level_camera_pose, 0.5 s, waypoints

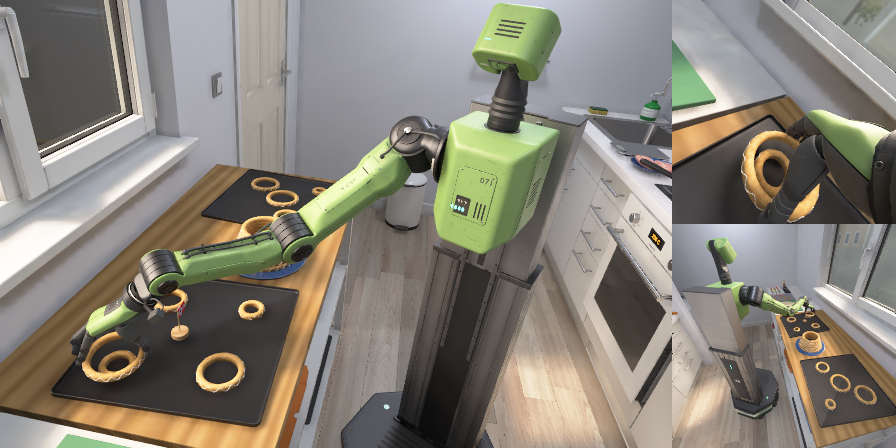R -398 720 672, -4 100 1, -98 -3 -21, 96, tips 15 -19 119, 21 108 123, 4 110 123, -12 105 122. Base. Camera 758, 4 49 87, 100 -7 0
R401680418496600501402497479096t500500500i500500500m500500500r500500500 B500500500

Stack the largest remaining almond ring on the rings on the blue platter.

R401678418496600501402497480096t499506502i500491503m500498500r500498501
